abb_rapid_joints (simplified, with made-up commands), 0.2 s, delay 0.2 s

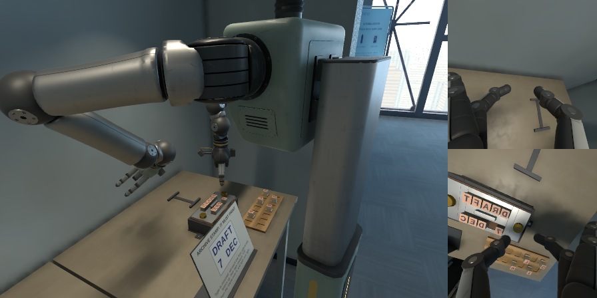R joints 90 24 -122 120 -61 -16 -127, 365 -107 921, 0 0 -100, 64 -77 0, 39, tips 0 -30 145, 23 101 130, 0 27 147, -23 103 129. L joints 87 45 -141 127 27 -63 -155, 535 148 1008, 81 -15 -57, 5 -94 33, 39, tips 0 29 145, 23 -101 131, 0 -27 147, -23 -103 129. Torso joints 872. Base. Camera -237 598 1423, 59 -71 -37, -77 -63 -3
T_ROB_R: MoveAbsJ [89.6,23.9,-122.2,120.0,-61.5,-16.2,-127.3], v10, fine, tool0;
T_ROB_R: g_MoveTo 39.3;
T_ROB_R: Set_thumb [0.0,-29.7,145.3];
T_ROB_R: Set_index [23.0,101.4,130.4];
T_ROB_R: Set_middle [0.0,27.3,146.5];
T_ROB_R: Set_ring [-23.0,102.7,128.8];
T_ROB_L: MoveAbsJ [87.4,45.1,-140.6,126.7,27.1,-63.5,-155.1], v10, fine, tool0;
T_ROB_L: g_MoveTo 38.9;
T_ROB_L: Set_thumb [0.0,29.2,145.2];
T_ROB_L: Set_index [23.0,-100.7,130.9];
T_ROB_L: Set_middle [0.0,-27.4,146.6];
T_ROB_L: Set_ring [-23.0,-102.5,129.2];
Set_torso [872.2];
Set_base [0.0,0.0,0.0];

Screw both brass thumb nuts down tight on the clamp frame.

T_ROB_R: MoveAbsJ [93.9,32.2,-124.3,130.2,-60.4,-40.9,-108.6], v300, fine, tool0;
T_ROB_R: g_MoveTo 38.7;
T_ROB_R: Set_thumb [0.0,-29.1,145.2];
T_ROB_R: Set_index [23.0,102.0,129.7];
T_ROB_R: Set_middle [0.0,27.1,146.5];
T_ROB_R: Set_ring [-23.0,102.8,128.7];
T_ROB_L: MoveAbsJ [87.5,45.3,-140.3,126.9,26.5,-63.5,-154.8], v10, fine, tool0;
T_ROB_L: g_MoveTo 38.7;
T_ROB_L: Set_thumb [0.0,29.4,145.2];
T_ROB_L: Set_index [23.0,-103.5,128.2];
T_ROB_L: Set_middle [0.0,-27.3,146.6];
T_ROB_L: Set_ring [-23.0,-103.0,129.5];
Set_torso [870.5];
